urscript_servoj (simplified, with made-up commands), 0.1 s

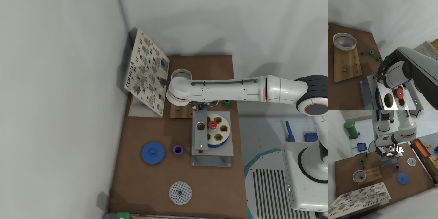R joints 8 26 77 -72 122 85, 580 -192 208, 1 0 -100, -68 -73 -1, 15, tips 27 48 176, 34 84 178, 8 85 177, -15 61 79, -31 60 72. Torso joints 376. Base. Camera 596 445 1173, 13 -53 -84, -99 -8 -10
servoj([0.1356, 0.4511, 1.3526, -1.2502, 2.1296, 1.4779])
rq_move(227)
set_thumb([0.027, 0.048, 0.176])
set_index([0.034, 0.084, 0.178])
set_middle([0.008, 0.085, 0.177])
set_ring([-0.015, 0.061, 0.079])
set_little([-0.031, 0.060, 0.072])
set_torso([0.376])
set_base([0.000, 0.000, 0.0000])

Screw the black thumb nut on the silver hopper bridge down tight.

servoj([0.1357, 0.4497, 1.3545, -1.2497, 2.1294, 1.4788])
rq_move(253)
set_thumb([0.026, 0.054, 0.175])
set_index([0.034, 0.082, 0.177])
set_middle([0.007, 0.083, 0.176])
set_base([0.000, 0.000, 0.0002])
